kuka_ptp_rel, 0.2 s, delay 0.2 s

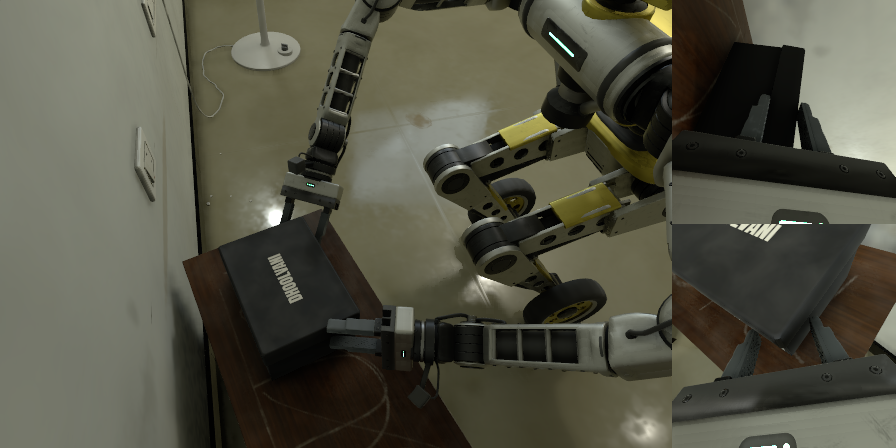R joints 90 9 -134 71 -107 -3 -146, 578 52 455, 43 66 -61, 84 -54 0, 61. L joints 76 62 -123 94 -74 -41 62, 561 286 502, 93 -36 -12, 6 -17 98, 35. Torso joints 24. Camera 636 573 1167, -15 -60 -79, -97 24 1

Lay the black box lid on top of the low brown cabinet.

L: PTP_REL {A1 0.02, A2 0.01, A3 0.02, A4 0.05, A5 0.08, A6 -0.04, A7 -0.24}
L: GRIP(27.7)
